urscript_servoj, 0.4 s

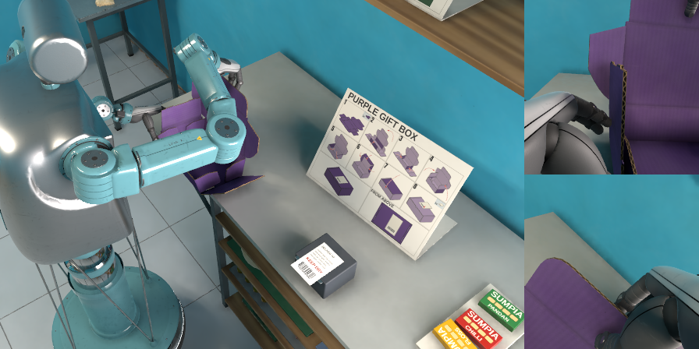R joints 88 7 -75 92 45 -95 72, 530 37 1043, 1 0 -100, 100 7 1, 0, tips 14 39 123, 21 51 124, 1 51 125. L joints -24 4 1 134 30 -43 27, 374 146 865, 33 -68 -66, -93 -34 -13, 96, tips 15 13 123, 22 -104 124, 4 -106 125. Torso joints 311. Base. Camera -55 -1108 2091, 35 57 -74, 85 -53 -1
servoj([1.5424, 0.1257, -1.3003, 1.6101, 0.7874, -1.6547, 1.2640]) # right
rq_move(255) # right
set_thumb([0.014, 0.039, 0.123]) # right
set_index([0.021, 0.051, 0.124]) # right
set_middle([0.001, 0.051, 0.125]) # right
servoj([-0.4232, 0.0717, 0.0113, 2.3329, 0.5243, -0.7578, 0.4772]) # left
rq_move(0) # left
set_thumb([0.015, 0.013, 0.123]) # left
set_index([0.022, -0.104, 0.124]) # left
set_middle([0.004, -0.106, 0.125]) # left
set_torso([0.311])
set_base([0.000, 0.000, 0.0000])

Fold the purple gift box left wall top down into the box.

servoj([1.5159, 0.1482, -1.3043, 1.7489, 0.7874, -1.7351, 1.3442]) # right
rq_move(254) # right
set_thumb([0.019, 0.066, 0.110]) # right
set_index([0.019, 0.033, 0.115]) # right
set_middle([0.004, 0.040, 0.120]) # right
servoj([-0.4183, 0.1299, -0.0323, 2.3327, 0.4929, -0.6974, 0.4703]) # left
set_thumb([0.017, 0.011, 0.124]) # left
set_index([0.021, -0.096, 0.127]) # left
